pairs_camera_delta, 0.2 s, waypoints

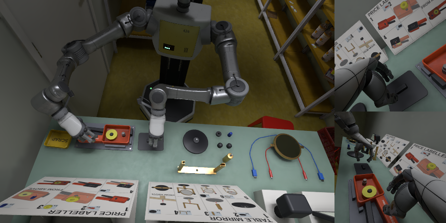R -356 102 857, 21 42 88, 64 62 -45, 39, tips 14 23 134, 25 78 135, 7 78 135, -11 43 71. L -68 126 901, -8 50 86, 0 -86 51, 42, tips 14 -22 134, 25 -81 136, 7 -80 136, -11 -43 68. Base. Camera 1731, 8 -50 -86

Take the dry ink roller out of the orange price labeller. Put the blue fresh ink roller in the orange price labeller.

R: position x=+0 y=+0 z=+0 grip=+1 thumb thumb_x=+0 thumb_y=+0 thumb_z=+0 index index_x=+0 index_y=-1 index_z=+0 middle middle_x=+0 middle_y=+0 middle_z=+0 ring ring_x=+0 ring_y=+0 ring_z=-1 | L: position x=+44 y=-10 z=-4 rotation rx=-0.1 ry=-3.0 rz=-5.8 grip=+8 thumb thumb_x=-1 thumb_y=+4 thumb_z=+0 index index_x=+0 index_y=-4 index_z=+0 middle middle_x=-1 middle_y=-3 middle_z=+0 ring ring_x=+0 ring_y=+0 ring_z=+2 | base forward=+0 left=+0 turn_left=+0.0
